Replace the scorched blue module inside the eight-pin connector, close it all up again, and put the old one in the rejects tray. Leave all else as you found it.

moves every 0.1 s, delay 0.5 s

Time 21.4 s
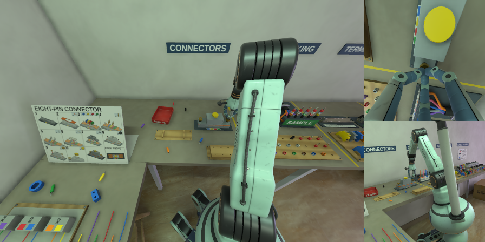C546 R573633388500600500543500590000t500494647i507505647m494505647e544529318 E455545

R500501500500556499500
R500500500500555500500
R500500500500555500500
R500500500500556499500
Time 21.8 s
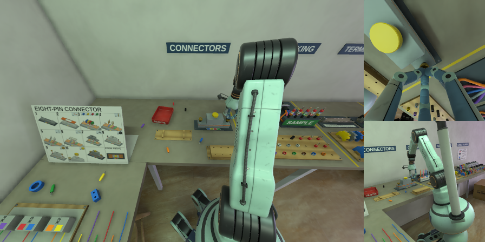C546 R573633388500600500598500519000t500494646i507505646m493505646e544529318 E455545

R500500500500556499500
R500500500500555500500
R500500500500556500500
R500501500500552499500t500504498
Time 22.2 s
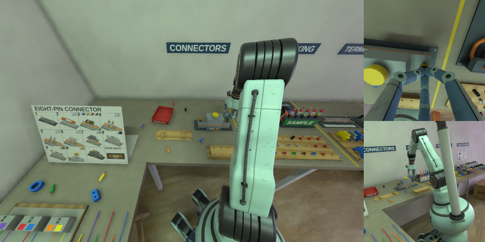C546 R573633388500600500586500449000t500494646i507505646m493505646e544529318 E455545

R500507500500533499500
R500512500500507500500
R500510500500479500500
R500509500500456500500t500511494i487492492m514492492
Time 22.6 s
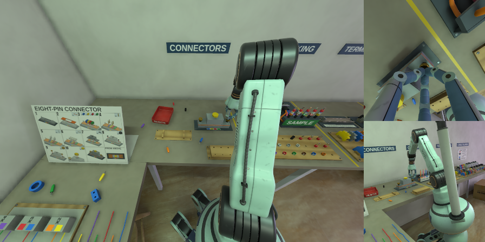C546 R573633388500600500510500400000t500494646i507505646m493505646e544529318 E455545

R500509500499445501500t500518489i478486484m523486484
R500509500499443501500t500521487i474484480m526484480
R500509500499443500500t500521487i475484480
R500509500500443500500m526485480
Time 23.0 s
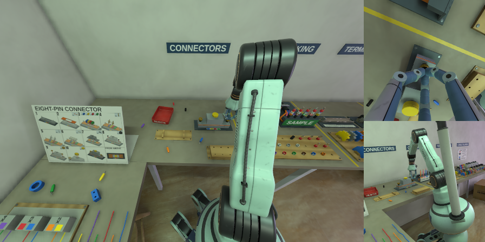C546 R573635389500600500487500401000t500494646i506505646m493505646e544530319 E455545

R500509500499443501500
R500509500499443501500m526484480
R500509500499443500500t500521487
R500509499500444500500t500517490i480486485m522487485
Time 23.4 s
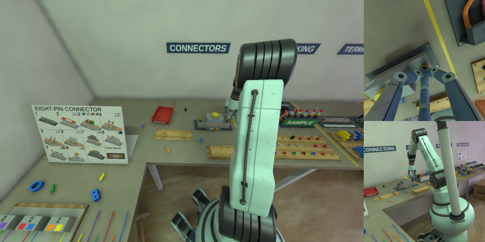C546 R573635389500600500561500420000t500496645i505505645m494504645e544530319 E455545

R501509500500443500500t500513494i485489490m517489490
R501509500499443500500m516490490
R501509500499443500500m517489489
R501510500499443501500t500514492i483488488m519489488
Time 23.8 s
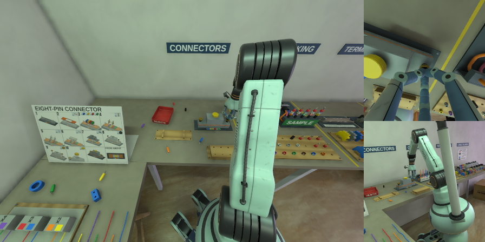C546 R573635389500600500600500501000t500496645i505505645m494504645e544530319 E455545

R501510500499443501500t500515491i482487487m520488487
R501510500499443500500t500516491i481487486m520487486
R501510500500443500500t500517490i480486485m521487485
R501510500500443500500i479486484m522486484
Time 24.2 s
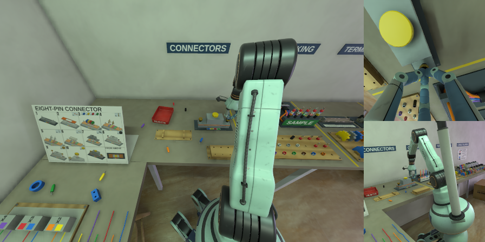C546 R573634389501600501573499568000t500496646i505505646m494504646e544530319 E455545

R501510500499444500500t500518489i478485483m523486483
R501510500499443500500t500519488i477485482m524485482
R501510500499443500500t500520488i476484481m525485481
R501510500499443500500t500521487i476484480m526484480
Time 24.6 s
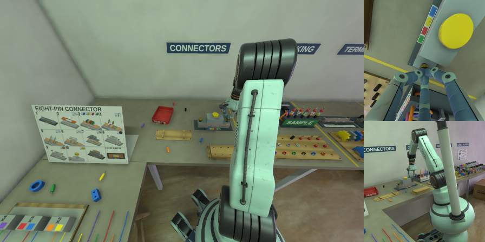C546 R573634389500600501488499599000t500496646i505505646m494504646e544530319 E455545

R500510501499443501500i475483479m526484479
R500510501499443501500
R500510500500443500500
R500510500500443500500
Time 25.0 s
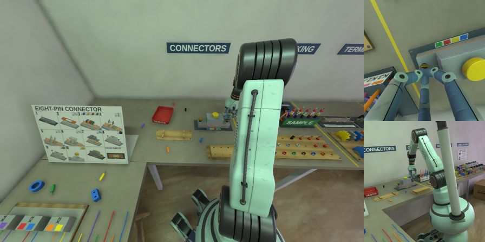C546 R573634389500600501426500567000t500496646i505505646m494504646e544530319 E455545

R500510500499443500500
R500510500499447500500
R500510500499466501500
hold
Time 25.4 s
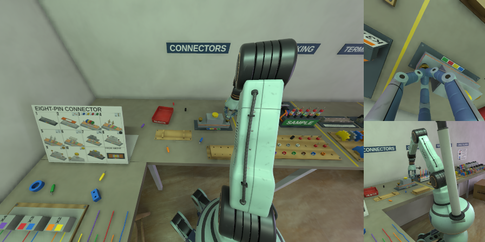C546 R573634389500600500401500490000t500496646i505505646m494504646e544530319 E455545

R500510500499497500500
hold
hold
R500503500
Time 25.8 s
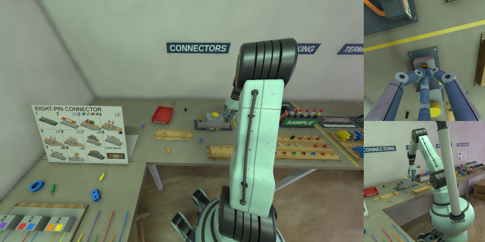C546 R573634389500600501436501423000t500496646i505505646m494504646e544529319 E455545

R500497500499503500500
R500496500500523500500t500521486
R500497500500544500500
R500499500500553500500
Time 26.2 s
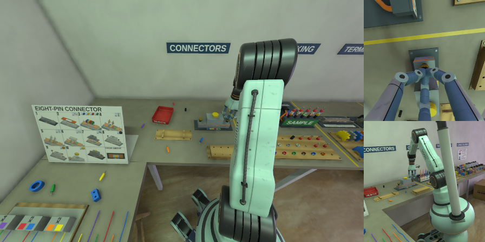C546 R573634389500600501440501420000t500496646i505505646m494504646e544530319 E455545

R500500500500555500500
R500500500500556500500
R500500500500556500500
R500500500500555500500
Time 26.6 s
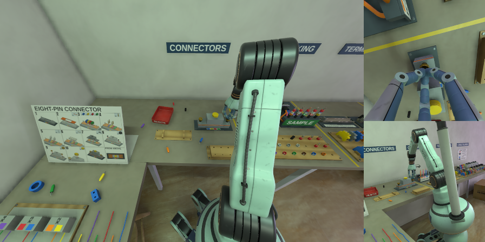C546 R573633388500600500423500437000t500496646i505505646m494504646e544529318 E455545

R500500500500556500500t500516491i481487487m520487486
R500500500500556500500t500509495i489492493m512493493
R500500500500555500500t500502498i497497498m504497498
R500500500500556500500m504498498
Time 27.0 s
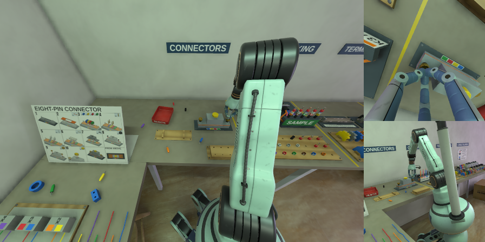C546 R573633388500600500401500514000t500496646i505505646m494504646e544529318 E455545

R500500500500556500500i497498498
R500500500500556500500
R500500500500556500500
R500500500500556500500
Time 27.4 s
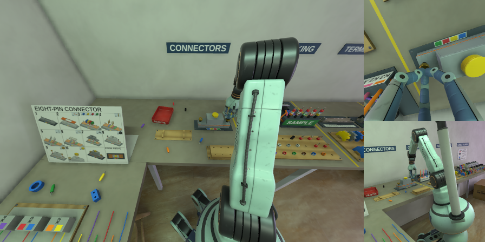C546 R573633388500600500443500582000t500495647i505505647m494505647e544529318 E455545

R500500500500556500500
R500500500500556500500
R500500500500556500500
R500500500500555500500
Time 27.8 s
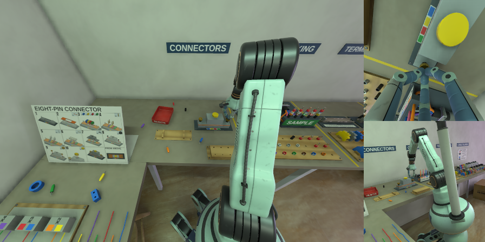C546 R573633388500600500533500595000t500494646i507505647m493505647e544529318 E455545

R500500500500555500500
R500500500500556500500
R500500500500556499500
R500500500500556499500t500503498i496497497
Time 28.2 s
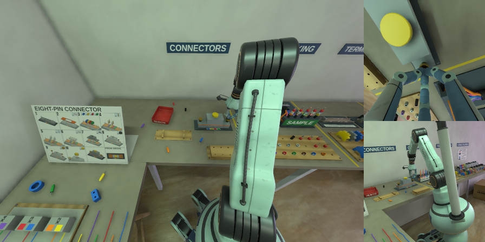C546 R573633388500600500588500548000t500494646i507505647m493505647e544529318 E455545

R500500500500556500500
R500500500500556500500
R500500500500555500500
R500500500500555500500
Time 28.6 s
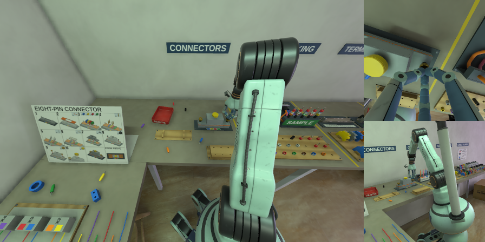C546 R573633388500600500595500468000t500494646i507505647m493505647e544529318 E455545

R500501500500552500500i495498498
R500507500500533499500
R500512500500508499500
R500510500500479500500
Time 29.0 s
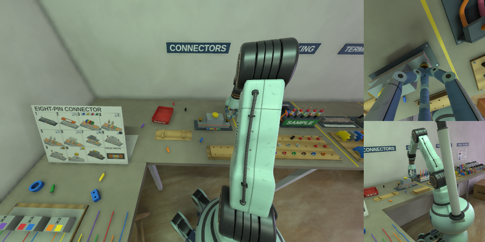C546 R573633388500600500530500405000t500493646i507505646m493505647e544529318 E455545

R500510500499456501500t500511494i486492492m513493492
R500509500499445500500t500519489i478487484m522488484
R500509500500443500500t500522486i474484479m526485479
R500509500499443501500t500521487
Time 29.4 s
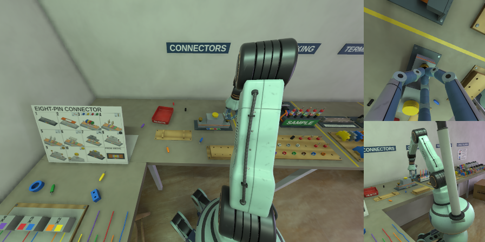C546 R573634388500600500482500402000t500493646i507505646m494505646e544530318 E455545

R500509500499443501500i476485481m525486481
R500509500499443500500t500521487i476484480m526485480
R500509500500443500500
R500509500499443500500
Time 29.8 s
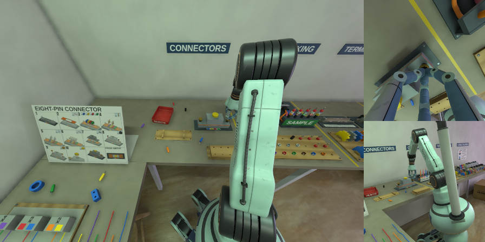C546 R573634389501600501543500410000t500495645i505505646m494504646e544530319 E455545

R501509500499442500500t500521487
R501509500499443501500
R501509500499443501500
R501509500500443500500
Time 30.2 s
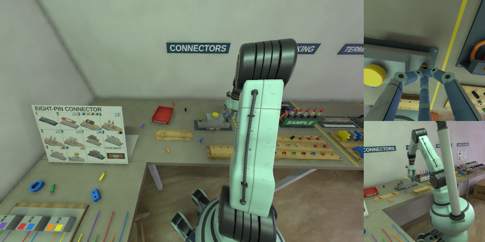C546 R573634389500600500595500470000t500496645i504505645m494504646e544530319 E455545

R501509500500444500500
R501509500499443500500
R501509500499443500500
R501509500499443500500
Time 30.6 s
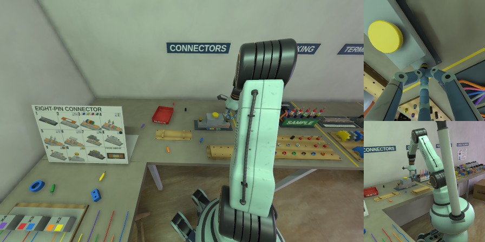C546 R573634389500600500586500551000t500496645i504505645m494504646e544530319 E455545

R501509500499443500500
R501509501499444501500
R501509501500444501500
R500509500500443500500
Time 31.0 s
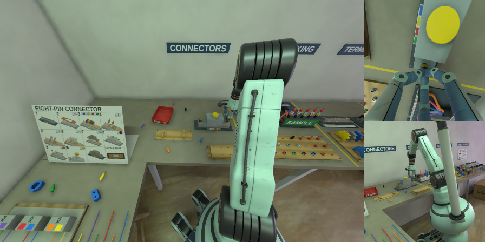C546 R573634389500600500509500600000t500496645i504505645m494504646e544530319 E455545

R500509500500443500500
R500509501499443500500
R500509501499443500500
R500509500499443500500
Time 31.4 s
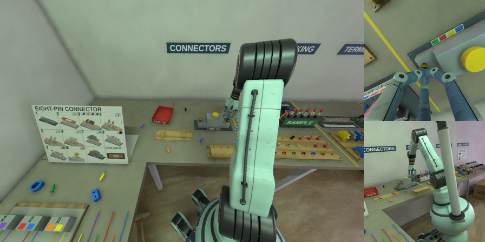C546 R573634389500600500441500581000t500496646i504505646m494504646e544530319 E455545

R500509500499443501500
R500510500499442501500
R500510500500447500500
R500510500500466500500
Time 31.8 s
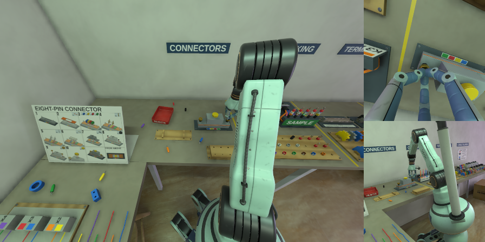C546 R573634389500600500401500510000t500496646i504505646m494504646e544530319 E455545

hold
hold
R500510500499499500500
R500508500
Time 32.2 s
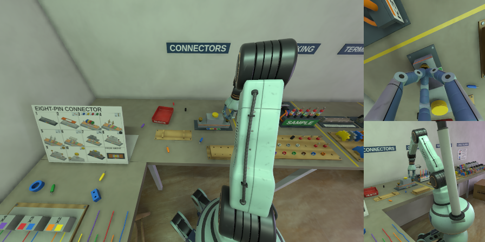C546 R573634389500600501431501428000t500496645i504505646m494504646e544530319 E455545

R500502500
R500496500499503500500
R500495500500522500500
R500497500500543500500m527484479
R500500500500553500500
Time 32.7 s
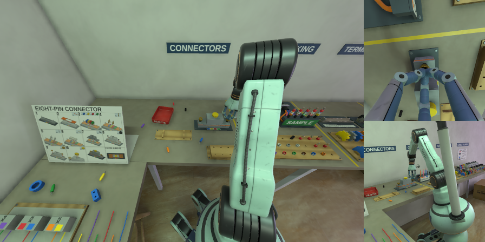C546 R573634389500600501439501421000t500496646i504505646m494504646e544530319 E455545

R500500500500555500500
R500500500500556500500
R500500500500556500500
R500500500500555500500
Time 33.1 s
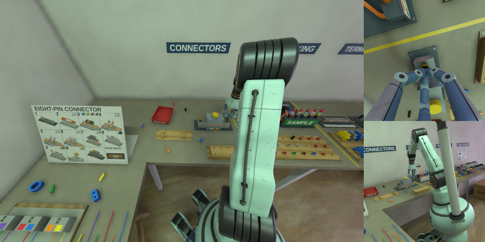C546 R573633388500600500417500445000t500496646i505505646m494504646e544529318 E455545

R500500500500555500500t500516491i481487487m520488486
R500500500500556499500t500509495i489492493m512493492
R500500500500556499500t500503499i497497499m504498498
R500500500500556500500t500503498i497498498
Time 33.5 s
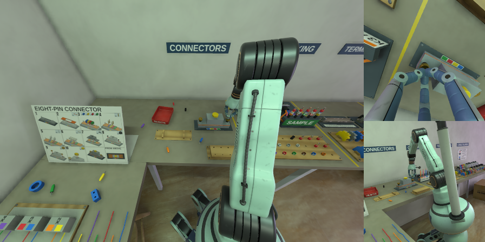C546 R573633388500600500401500514000t500495646i505505646m494504646e544529318 E455545

R500500500500555500500t500503498
R500500500500555500500m505498497
R500500500500555500500
R500500500500556500500
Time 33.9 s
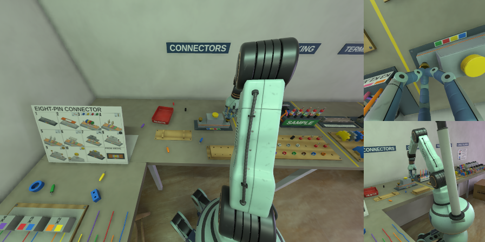C546 R573633388501600500453500588000t500494647i506505647m493504647e544529318 E455545

R500500500500556500500
R500500500500555500500
R500500500500556499500
R500500500500556499500
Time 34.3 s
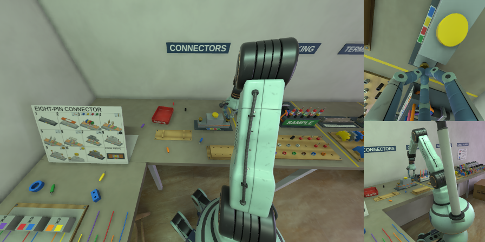C546 R573633388500600500523500597000t500494647i506505647m493505647e544529318 E455545

R500500500500556500500
R500500500501555500500
R500500500500556499500
R500500500500556499500
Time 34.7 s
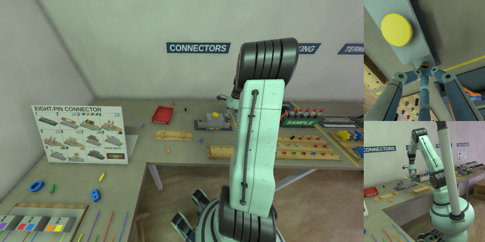C546 R573633388500600500592500539000t500494647i506505647m493505647e544529318 E455545

R500501500500555500500
R500500500500555500500
R500500500500556500500
R500500500500555499500
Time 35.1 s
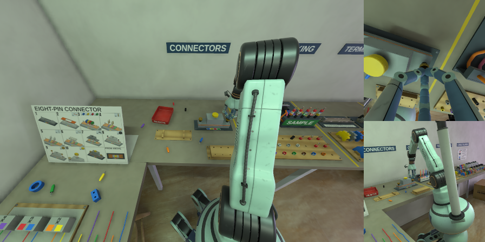C546 R573633388500600500591500458000t500494647i506505647m493505647e544529318 E455545

R500501500500551499500
R500507500500532500500
R500512500500508500500
R500510500500479500500
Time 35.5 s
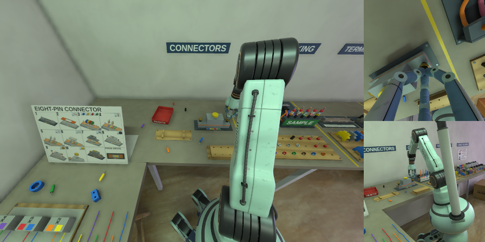C546 R573633388500600500540500408000t500494647i506505647m493505647e544529318 E455545

R500510500500456500500t500511494i487491492m514492492
R500509500499446500500t500518489i478486484m523487484
R500509500499443500500t500521486i475484479m527485479
R500509499499443501500
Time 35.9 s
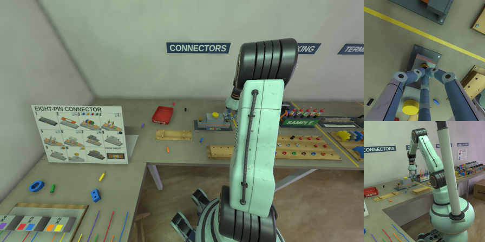C546 R573634388500600500482500402000t500494646i506505647m493505647e544530318 E455545

R500509499499443501500t500521487m526485480
R500509500499442500500i476484480
R500509500499443500500t500521487
R500509499499443500500
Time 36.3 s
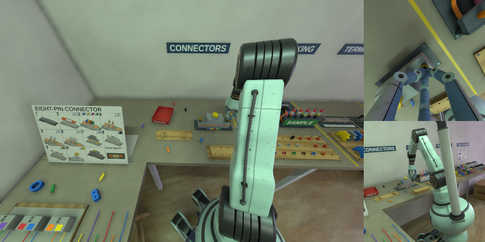C546 R573634389501600501552500415000t500495646i505505646m494504646e544530318 E455545

R501509499499443501500
R501509499499443501500
R501509500500444500500t500521487
R501509500500443500500
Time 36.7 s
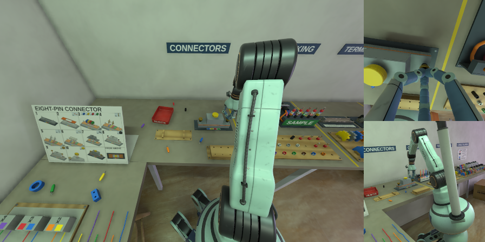C546 R573634389500600500596500471000t500496645i504505645m494504646e544530319 E455545

R501509500499443500500
R501509500499443500500
R501509500499443500500
R501509500499442500500
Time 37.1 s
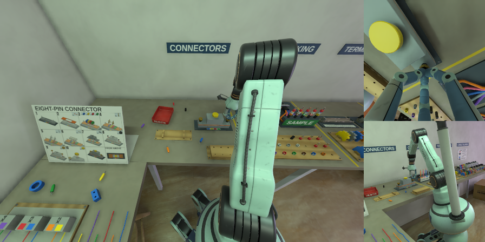C546 R573634389500600500586500551000t500496645i504505645m494504646e544530319 E455545

R501509501499443501500
R501509501500443501500
R501509501500443500500
R500509501500443500500
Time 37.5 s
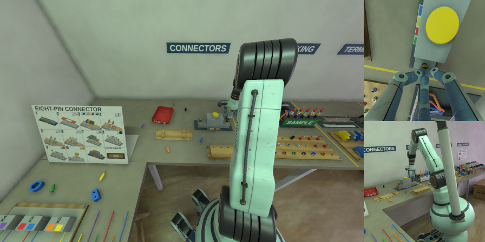C546 R573634389500600500510500599000t500496645i504505645m494504646e544530319 E455545

R500509501499443500500
R500509501499442500500
R500509501499443501500
R500509501499443501500
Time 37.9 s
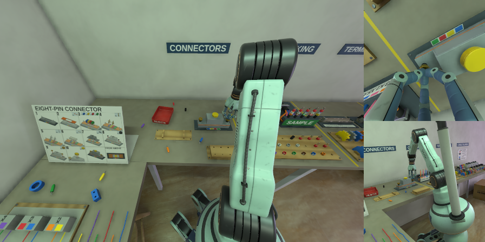C546 R573634389500600501433500574000t500496645i504505645m494504646e544530319 E455545

R500509500500443500500
R499509500500443500500
R499510500499447501500
R500510500499466501500
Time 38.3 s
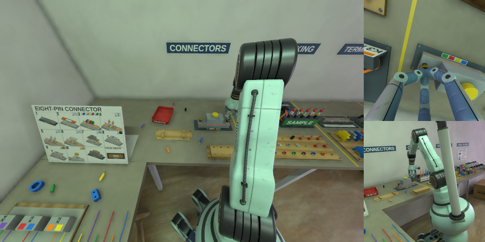C546 R573634389500600500400500500000t500496646i504505645m494504646e544530319 E455545

R499510500499487500500
hold
hold
R500502500
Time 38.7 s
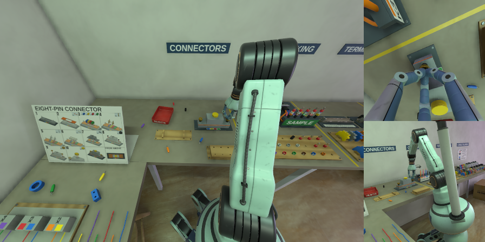C546 R573634389500600501431501428000t500496646i504505645m494504646e544530319 E455545

R500497500499503501500
R500496500500522500500m527484479
R500496499500543500500
R499499500500553500500
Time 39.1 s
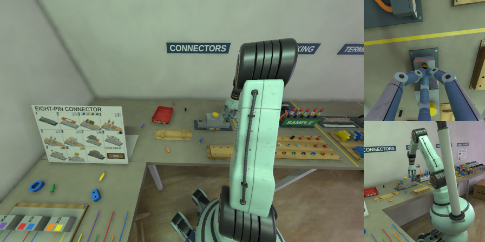C546 R573634389501600501439501421000t500496645i504505645m494504646e544530319 E455545

R500500501500556500500
R500500500500555499500
R500500500500556499500
R500500500500555500500
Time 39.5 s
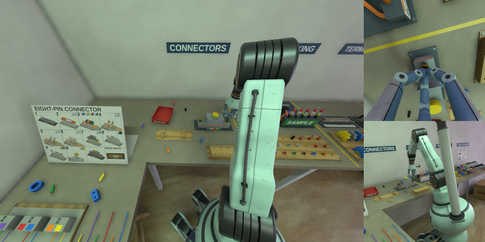C546 R573633388500600500423500436000t500496646i505505646m494504646e544529318 E455545

R500500500500556500500t500516491i482487487m520488486
R500500500500556500500t500509495i490492493m512493492
R500500500500556500500t500503499i497497499m504498498
R500500500500555500500t500503498i497497498
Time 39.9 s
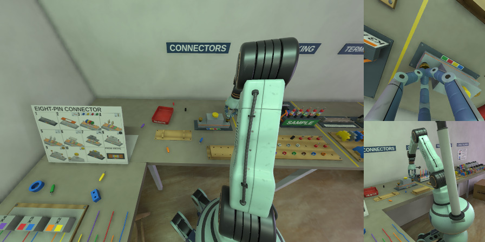C546 R573633388500600500403500524000t500496646i505505646m494504646e544529318 E455545

R500500500500556500500t500503498i497497498
R500500500500555500500
R500500500500555499500
R500500500500555499500
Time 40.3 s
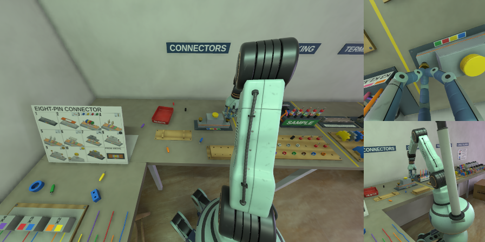C546 R573633388500600500443500582000t500495647i505505646m494504647e544529318 E455545

R500500500500556500500
R500500500500556500500
R500500500500556500500
R500500500500555499500
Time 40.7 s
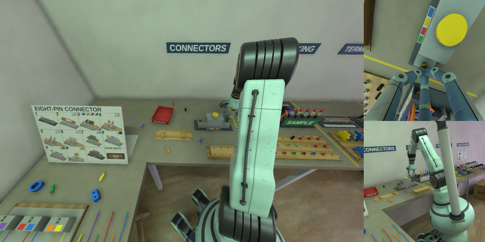C546 R573633388500600500523500597000t500494647i506505647m493505647e544529318 E455545

R500500500500556499500
R500500500501556500500
R500500500501556500500t500503498m505498498
R500500500500555500500
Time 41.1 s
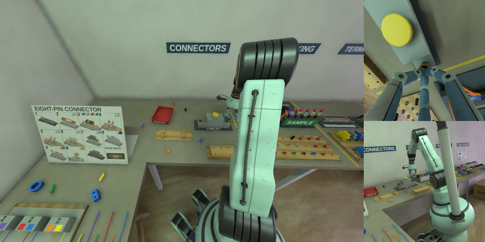C546 R573633388500600500592500539000t500494647i506505647m493505647e544529318 E455545

R500501500500555500500
R500501500500556499500m505498497
R500500500500556499500
R500499500500555500500i496497498
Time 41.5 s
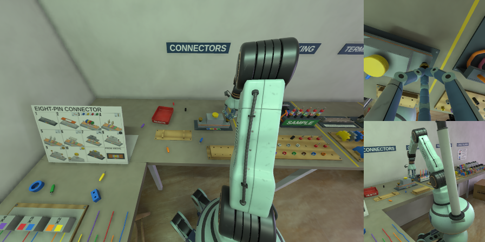C546 R573633388500600500594500467000t500494647i506505647m493505647e544529318 E455545

R500501500500552500500
R500506500500533500500
R500511500500508500500
R500509500500478500500
